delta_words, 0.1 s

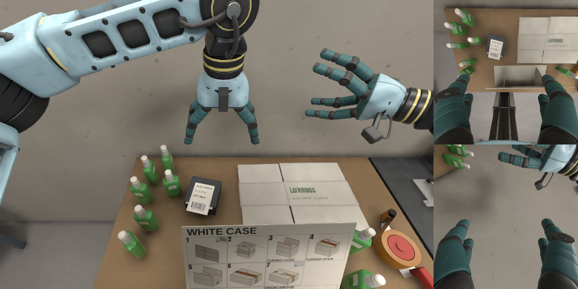R 212 229 357, -82 11 57, -27 -94 -20, 112, tips 19 -66 131, 19 66 131, -19 66 131, -19 -66 131. L 9 282 280, 0 100 0, 100 0 0, 112, tips 19 66 131, 19 -66 131, -19 -66 131, -19 66 131. Base. Head 0 49. Camera 742, 0 75 66, 100 0 0

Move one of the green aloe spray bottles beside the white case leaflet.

R left 6 away 36 tipnear 6 cw 16 tipleft 13t500500500i500500500m500500500r500500500 L right 0 tipaway 0 E500500
